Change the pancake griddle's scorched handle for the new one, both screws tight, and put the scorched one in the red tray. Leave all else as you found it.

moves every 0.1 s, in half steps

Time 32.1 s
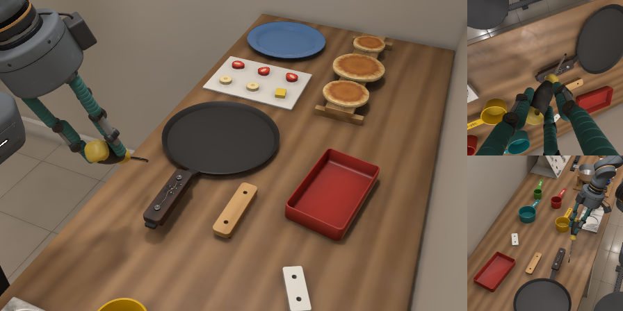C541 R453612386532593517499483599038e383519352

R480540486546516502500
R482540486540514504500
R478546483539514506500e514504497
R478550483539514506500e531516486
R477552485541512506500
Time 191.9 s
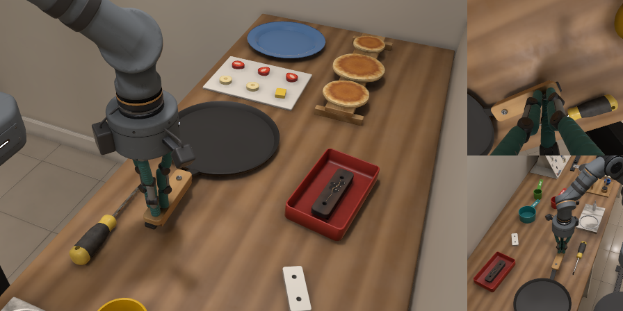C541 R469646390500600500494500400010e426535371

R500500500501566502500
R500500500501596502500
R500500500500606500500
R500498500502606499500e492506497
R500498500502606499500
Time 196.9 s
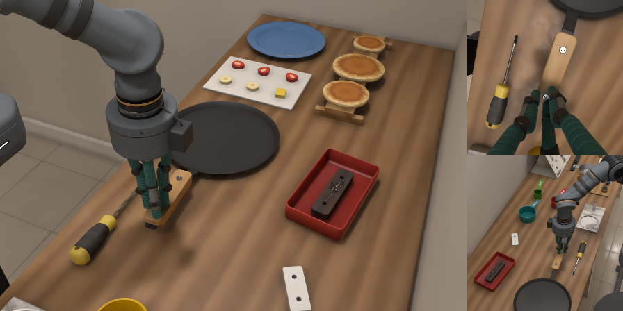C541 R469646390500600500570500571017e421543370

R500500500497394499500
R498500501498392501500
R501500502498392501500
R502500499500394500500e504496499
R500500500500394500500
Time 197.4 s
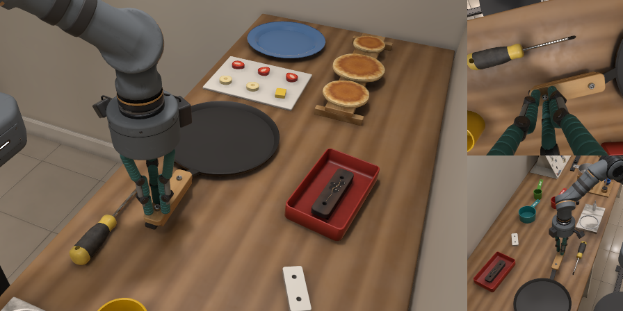C541 R469646390500600500477500597017e423540371

R499500498500394500500
R500500500497394499500
R500500500497392499500
R500500500498392501500
R500500500500394500500e502500499
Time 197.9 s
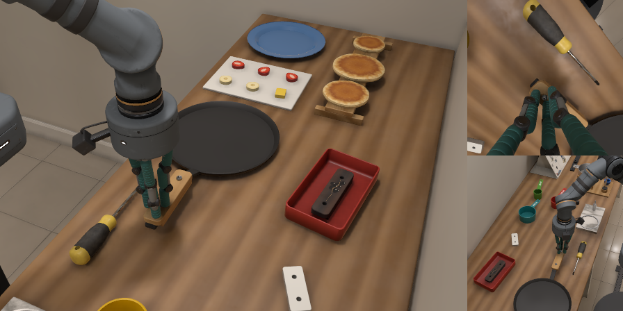C541 R469646390500600500405500533017e424538371

R500500500500394500500
R498500501498394501500
R501500502497394499500
R503500501499392498500
R499500498500392500500
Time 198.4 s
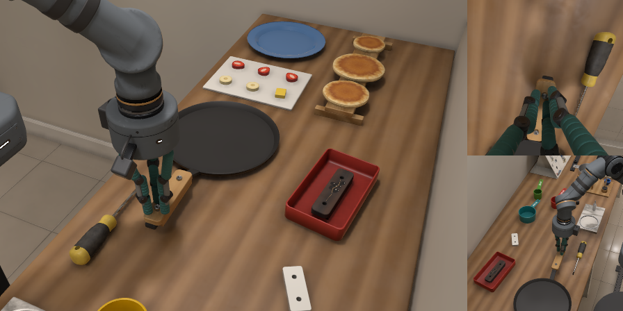C541 R469645391500600500422501437017e425536371

R499500498498394501500
R500500500498394501500e498500501
R501500502499394498500
R498500501499418498500
R500500500500460500500
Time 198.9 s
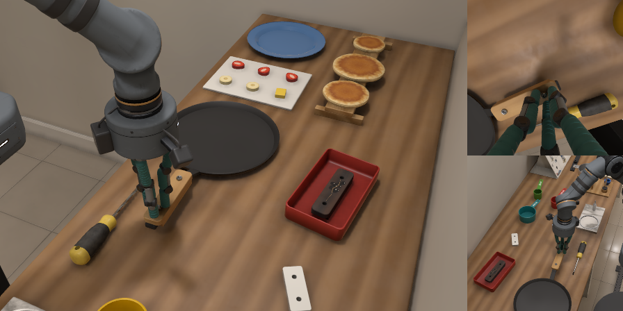C541 R469645390500600500494500400017e426536371

hold
hold
R499500498500500500500
hold
hold
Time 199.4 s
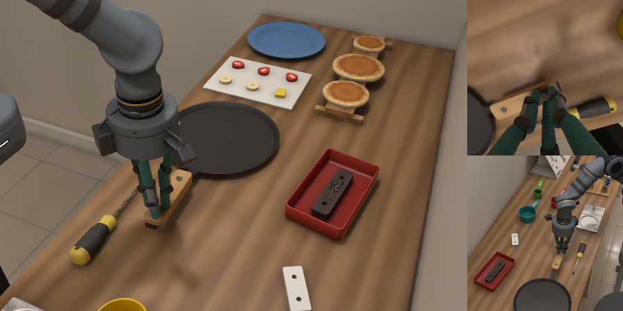C541 R469646390500600500499500400017e426536371

R500500500500500500490
hold
hold
hold
hold
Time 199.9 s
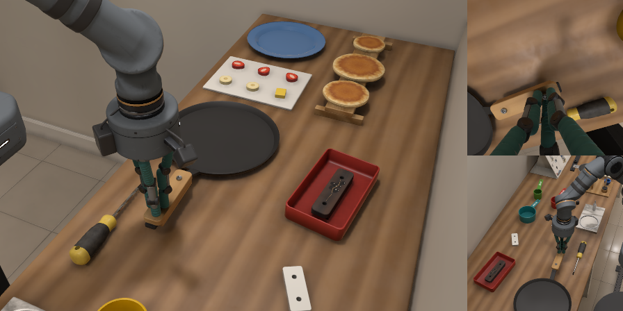C541 R469646390500600500499500400010e426536371

R498500501500502500496
R498500501500526500500
R498500501500566500500
R498500501501596502500
R498500501501606502500
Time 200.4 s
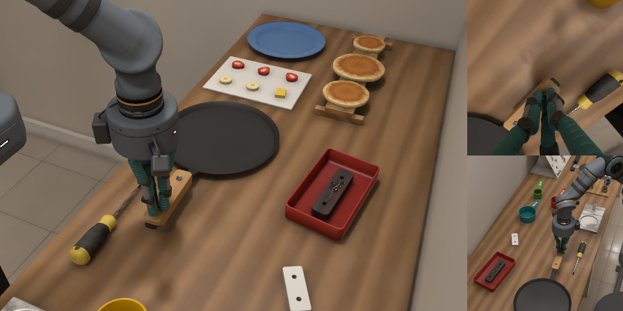C541 R469646390500600500448500414010e426536371

R498500501501606502500
R498500501503606501500e492510497
R498500501503608501500
R498500501502608499500
R498498501500608500500
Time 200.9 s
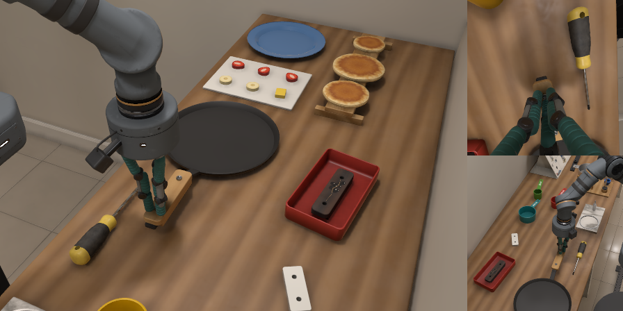C541 R469646390501600500400501498010e424538371

R498498501501606502500
R498498501503606501500
R500498500503608501500
R500498500502608499500e490510497
R500498500502606499500
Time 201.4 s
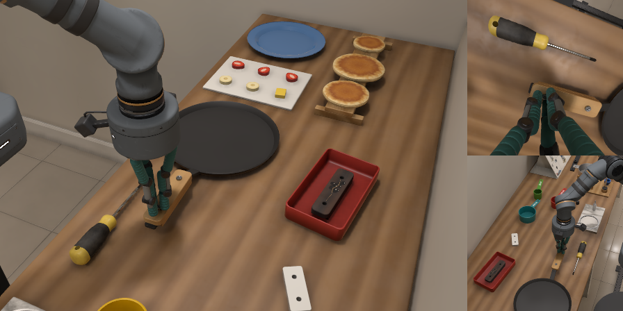C541 R469646390500600500445500584010e424539371

R500498500502606499500
R500498500502608499500
R500498500500606500500
R500498500501606502500
R499498498502608499500e491514499
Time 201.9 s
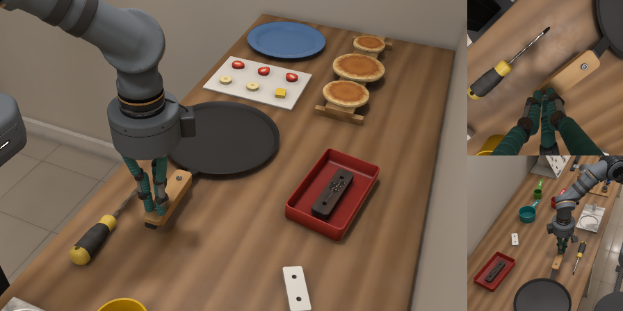C541 R469646390500600500532501595010e423541371

R499498498502608499500
R497498499502606499500
R500498500500606500500
R500498500500606500500
R499498498500608500500
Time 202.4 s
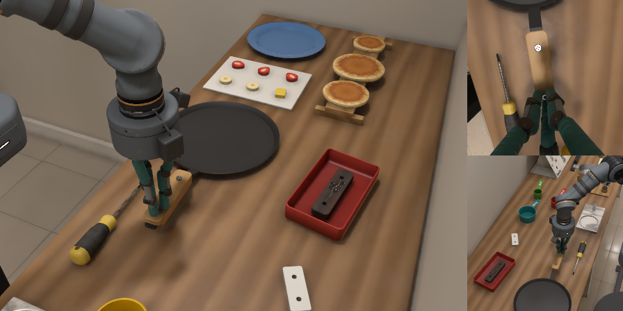C541 R469646390500600500599500514010e421543371

R497498499502608499500e492512501
R497498499502606499500
R497498499500606500500
R500498500501608502500
R500498500501608502500
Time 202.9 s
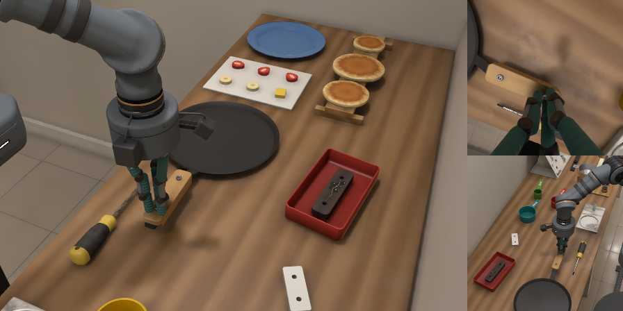C541 R469646390500600500564500423010e419546371

R499498498502606499500e492514501
R499498498500582500500
R500498500500540500500
hold
hold
hold
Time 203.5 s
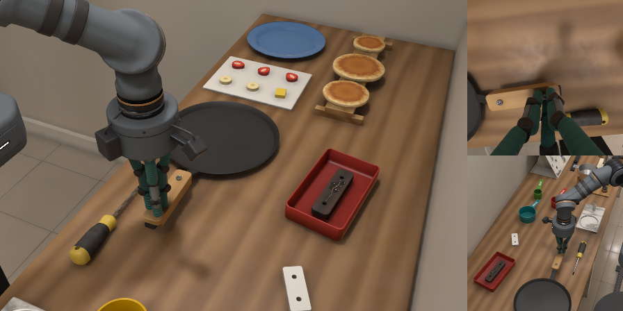C541 R469646390500600500522500402010e418548371

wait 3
R499496498
hold
hold
R500496500500500500510
R500496500500500500507
hold
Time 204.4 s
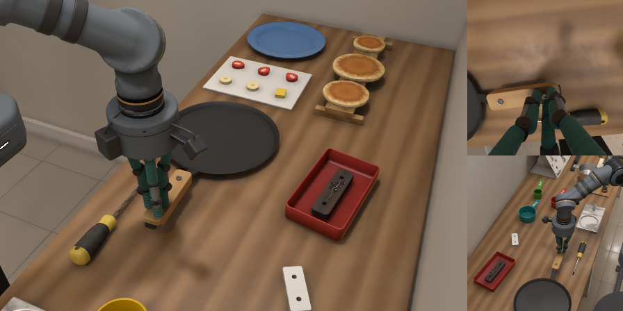C541 R469645390500600500522500402017e418548371

hold
R500502500500476500500
R500502500500434500500
R500500500500404500500
R500500500498394501500
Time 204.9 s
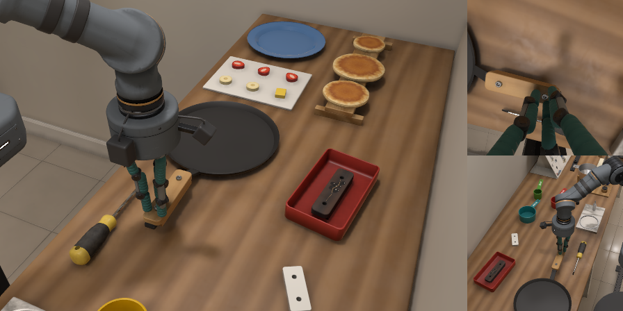C541 R469645390500600500568500426017e419547371

R498500501497394499500
R498500501499394498500e503496501
R500500500500392500500
R500500500500392500500
R500500500500394500500
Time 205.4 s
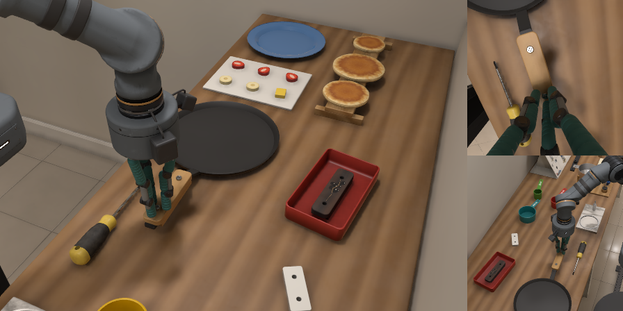C541 R469645390500600500598500518017e420544371

R500500500498394501500
R500500500498394501500
R500500500500394500500
R500500500500392500500e502496499
R500500500499392498500
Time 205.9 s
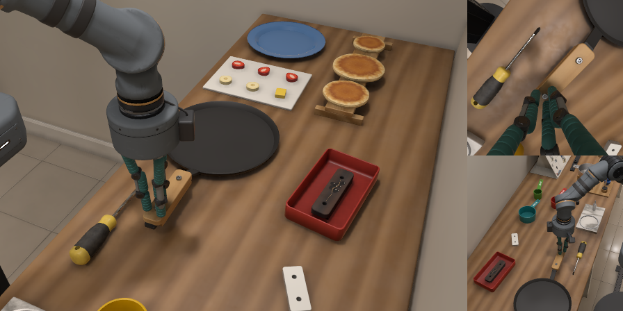C541 R469645390500600500546500589017e422541371

R500500500499394498500
R500500500498394501500
R502500499498394501500
R500500500498394501500
R498498501500392500500
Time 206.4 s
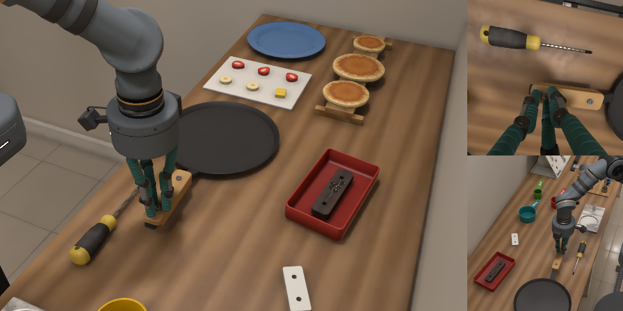C541 R469645390500600500442500581017e423539371

R500500500500392500500e499498498
R500500500498394501500
R500500500498394501500
R500500500500394500500
R500500500500394500500
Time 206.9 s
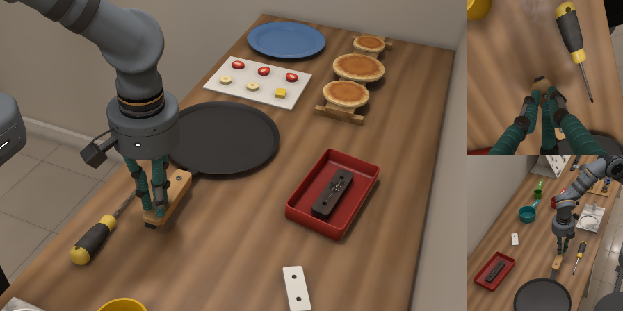C541 R469645390500600500400500494017e425537371

R500500500499392498500
R500500500497392499500
R500500500497394499500e503500503
R500500500498394501500
R500500500500394500500
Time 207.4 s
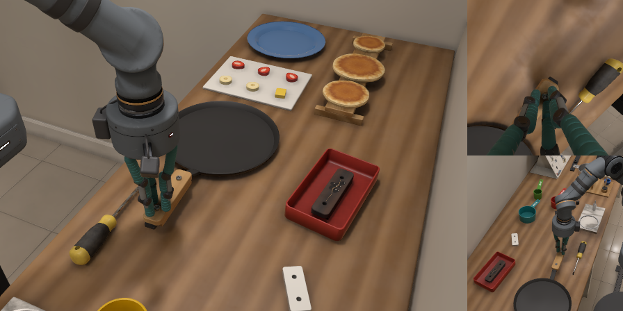C541 R469645390500600500452500412017e425536371

R500500500500394500500
R500500500500416500500
R500500500499460498500
R500500500499490498500
hold
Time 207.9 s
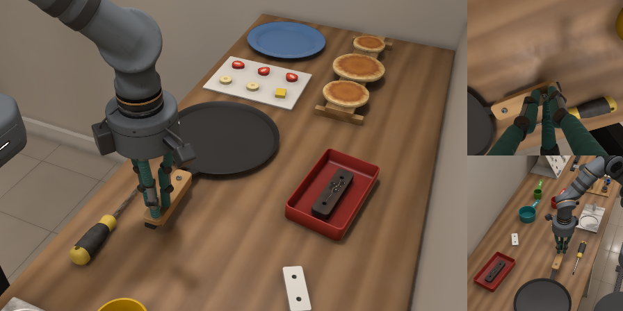C541 R469645390501600500498500400017e426535371

hold
R500500500
hold
hold
R500502500
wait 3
R500500500500500500490
hold
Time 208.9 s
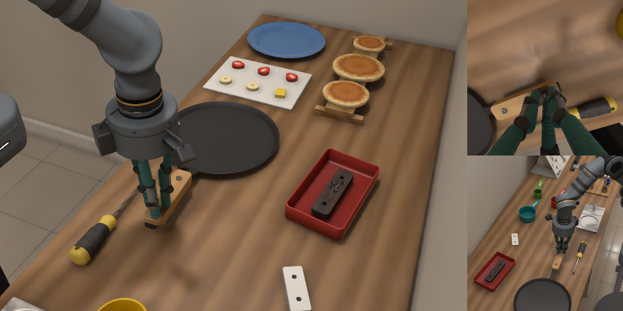C541 R469645390501600500498500400016e426535371

hold
hold
hold
R500500500500500500496
hold
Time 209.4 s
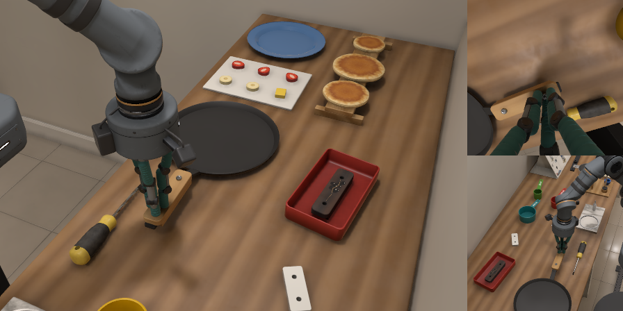C541 R469646390500600500498500400010e426535371

hold
R500500500500524500500
R500500500501566502500
R500500500501596502500e497506499
R500500500500606500500
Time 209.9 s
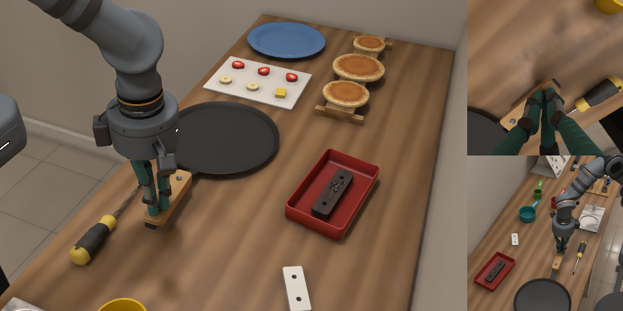C541 R469646390500600500457500410010e426536371

R500500500500606500500
R500500500503606501500e492510497
R500500500503608501500
R500500500502608499500
R500500500500606500500
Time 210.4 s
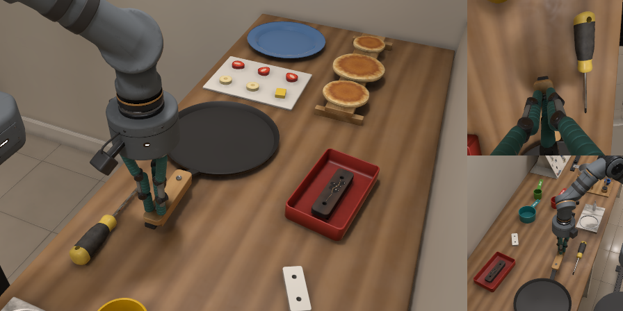C541 R469646390500600500401500489010e425538371

R500500500501606502500
R500500500502606499500
R500500500502606499500
R500500500502606499500e493512498
R500498500503608501500
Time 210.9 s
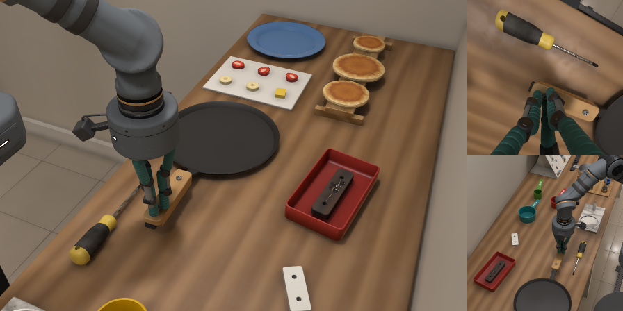C541 R469646390500600500437500577010e424539371

R500498500502608499500
R500498500502606499500
R500498500500606500500
R500498500500606500500
R500498500502606499500e491512499
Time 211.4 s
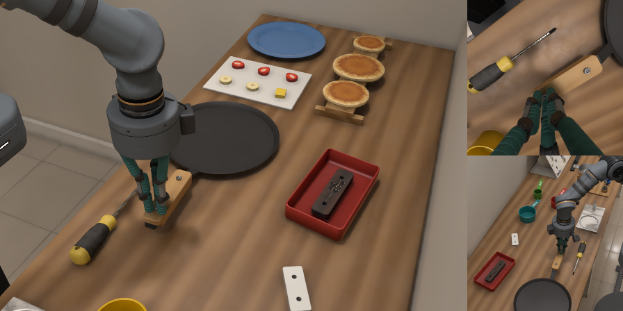C541 R469646390500600499522501598010e423541371

R500498500502606499500
R500498500502608499500
R500498500502608499500
R500498500500606500500
R500498500500606500500e493514503
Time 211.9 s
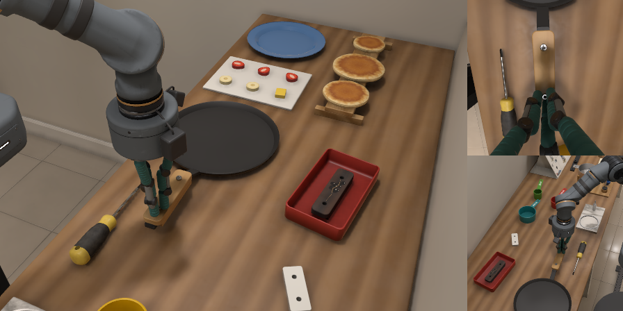C541 R469646390500600500597500524010e421543371

R500498500500606500500
R499498498502606499500
R499498498502606499500
R500498500500608500500
R500498500500608500500
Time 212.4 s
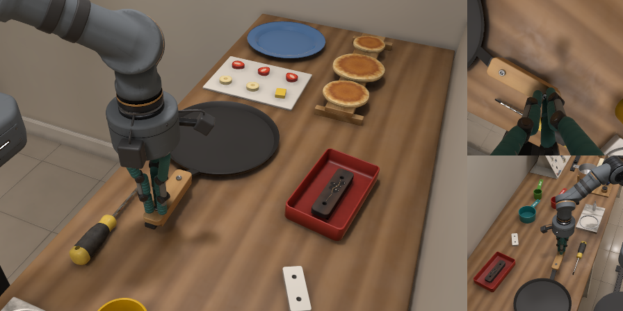C541 R469646390500600500572500431010e419546371

R500498500500606500500
R499498498500582500500e493514503
R499498498501540502500
hold
R500498500500500500500
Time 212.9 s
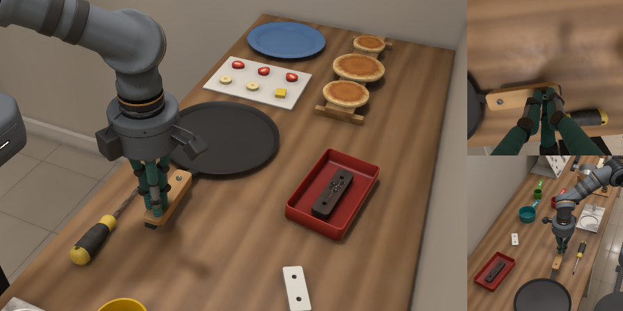C541 R469646390500600500522500403010e418549371

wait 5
R499496498
hold
hold
R499496498500500500510
R499496498500500500507
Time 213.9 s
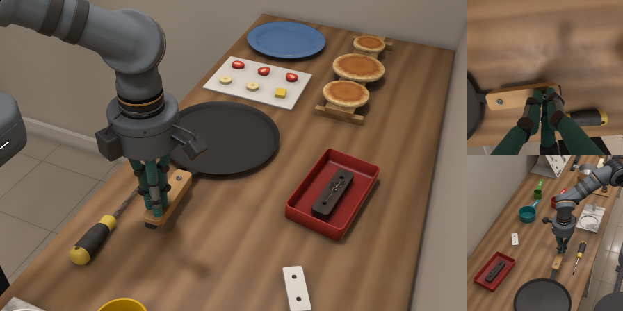C541 R469646390500600500523500403010e418548371

hold
hold
R501502502500478500500
R501502502500438500500
R500500500500412500500
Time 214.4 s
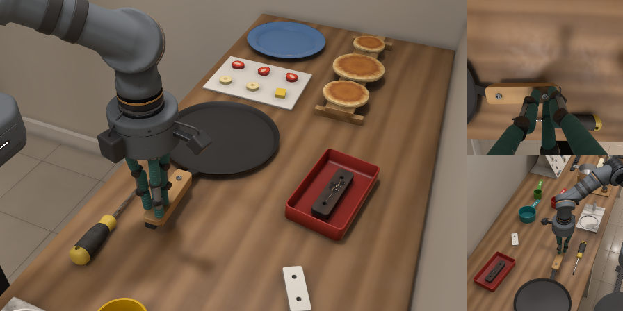C541 R469645390500600500535500406017e418547371

R498500501500404500500
R500500500499402498500
R500500500499402498500
R500500500498402501500
R500500500498402501500
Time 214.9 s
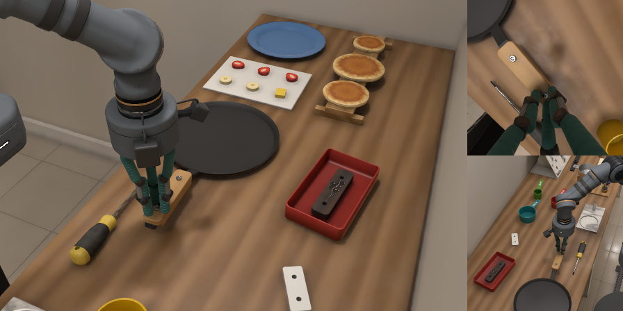C541 R469645390500600500598500479017e420544371

R500500500500424500500e502498499
R500500500500462500500
hold
hold
hold
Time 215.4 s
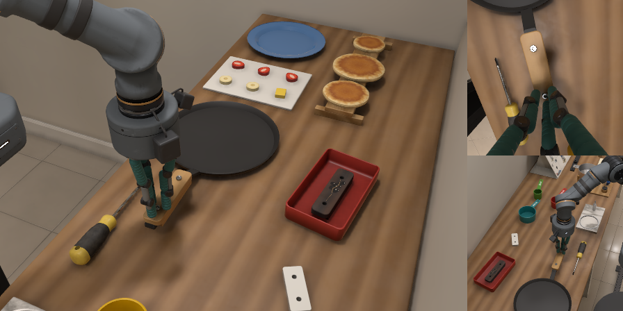C541 R469645390500600500599500515017e421544371

hold
hold
hold
R500502500
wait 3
R500500500500500500490
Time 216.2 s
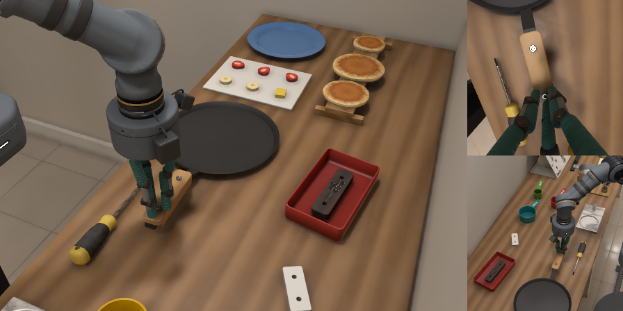C541 R469646390500600500599500514017e421544371

hold
hold
hold
hold
hold
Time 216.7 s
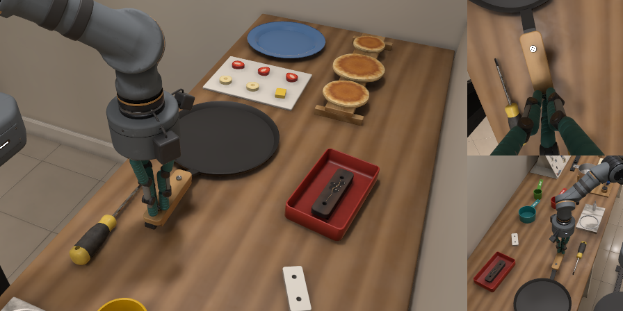C541 R469646390500600500599500514010e421544371

R499500498500500500496
hold
R499500498500520500500
R499500498500554500500
R499500498500576500500
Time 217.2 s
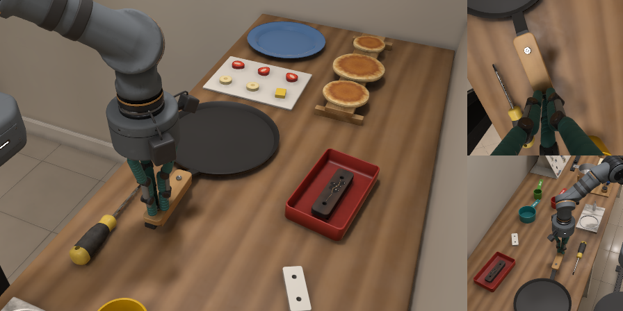C541 R469646390500600500600500496009e420544371

R499500498500584500500
R499500498500586500504
R499500498500586500500
R499500498501584502500e492516501
R499500498501584502500
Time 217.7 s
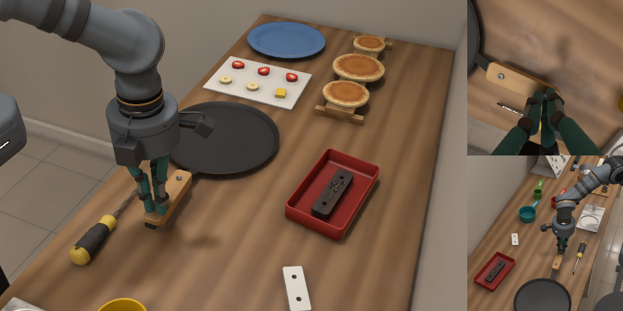C541 R469646390500600500573500432009e419547371

R499500498500566500500
R499500498500534500500
hold
hold
hold
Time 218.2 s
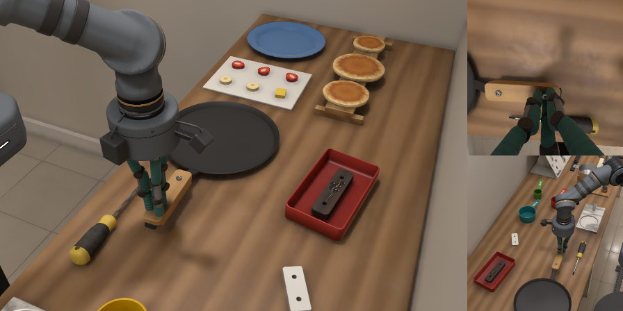C541 R469646390500600500542500409009e418548371

hold
R499500498500500500540
R499500498500500500540
R497500499498500501540
R499500503500498500540
R501500502500498500534
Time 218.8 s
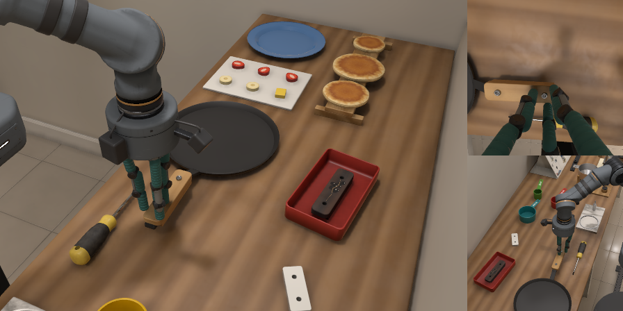C541 R469645390500600500542500409030e418548371

hold
hold
hold
hold
hold
